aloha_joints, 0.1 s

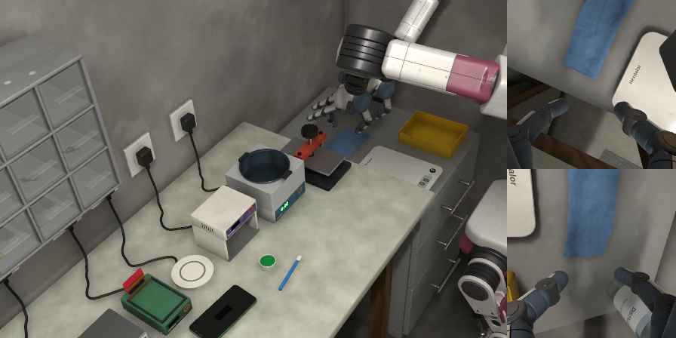R joints 122 5 43 92 -104 -42 88, 647 -30 112, 36 2 -93, 92 15 36, 50, tips 0 -35 145, 23 103 129, 0 33 147, -23 103 129. L joints 126 24 47 101 -93 -46 92, 627 121 158, 22 -7 -97, -94 -29 -19, 50, tips 0 35 145, 23 -103 129, 0 -33 147, -23 -103 129. Torso joints 114. Camera -82 1340 1216, 50 -57 -65, -80 -60 -9
[2.206, 0.425, 0.828, 1.765, -1.618, -0.796, 1.614, 0.39, 0.000, 0.035, 0.145, 0.023, -0.103, 0.129, 0.000, -0.033, 0.147, -0.023, -0.103, 0.129, 2.127, 0.083, 0.748, 1.602, -1.817, -0.730, 1.540, 0.40, 0.000, -0.035, 0.145, 0.023, 0.103, 0.129, 0.000, 0.033, 0.147, -0.023, 0.103, 0.129, 0.114]

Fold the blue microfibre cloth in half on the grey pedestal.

[2.271, 0.448, 0.810, 1.908, -1.669, -0.800, 1.767, 0.40, 0.000, 0.036, 0.145, 0.023, -0.103, 0.129, 0.000, -0.033, 0.147, -0.023, -0.103, 0.129, 2.128, 0.083, 0.747, 1.602, -1.818, -0.730, 1.541, 0.40, 0.000, -0.035, 0.145, 0.023, 0.103, 0.129, 0.000, 0.033, 0.147, -0.023, 0.103, 0.129, 0.113]
